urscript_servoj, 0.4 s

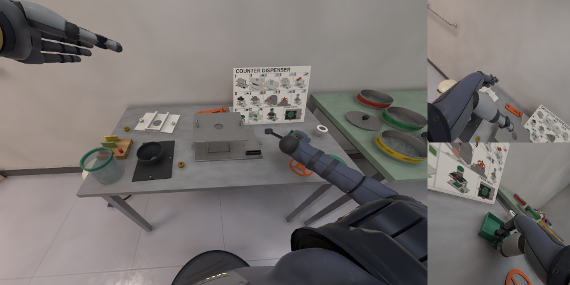R joints -5 58 -7 108 -3 -85 89, 454 -570 19, 15 -34 -93, 37 -85 37, 0, tips 15 40 124, 24 53 125, 6 55 125, -10 40 63, -21 39 57. L joints 97 39 -52 123 57 -90 131, 509 56 493, 46 -77 -44, -85 -52 2, 96, tips 15 12 123, 21 -106 124, 4 -106 125, -13 -107 122, -28 -104 102. Torso joints 597. Base. Head -21 47. Camera 125 -29 568, 64 -24 -73, -35 -94 0
servoj([-0.0928, 1.0159, -0.1212, 1.8805, -0.0504, -1.4823, 1.5503]) # right
rq_move(255) # right
set_thumb([0.015, 0.040, 0.124]) # right
set_index([0.024, 0.053, 0.125]) # right
set_middle([0.006, 0.055, 0.125]) # right
set_ring([-0.010, 0.040, 0.063]) # right
set_little([-0.021, 0.039, 0.057]) # right
servoj([1.6927, 0.6761, -0.9058, 2.1547, 0.9870, -1.5728, 2.2886]) # left
rq_move(0) # left
set_thumb([0.015, 0.012, 0.123]) # left
set_index([0.021, -0.106, 0.124]) # left
set_middle([0.004, -0.106, 0.125]) # left
set_ring([-0.013, -0.107, 0.122]) # left
set_little([-0.028, -0.104, 0.102]) # left
set_torso([0.597])
set_base([0.000, 0.000, 0.0000])
set_head([-0.3623, 0.8176])

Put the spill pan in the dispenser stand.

servoj([-0.0899, 1.0211, -0.1146, 1.8924, -0.0432, -1.4944, 1.5432]) # right
set_thumb([0.016, 0.050, 0.120]) # right
set_index([0.023, 0.049, 0.124]) # right
set_middle([0.006, 0.050, 0.123]) # right
set_ring([-0.010, 0.040, 0.059]) # right
set_little([-0.021, 0.039, 0.054]) # right
servoj([1.6923, 0.6769, -0.9054, 2.1554, 0.9872, -1.5726, 2.2887]) # left
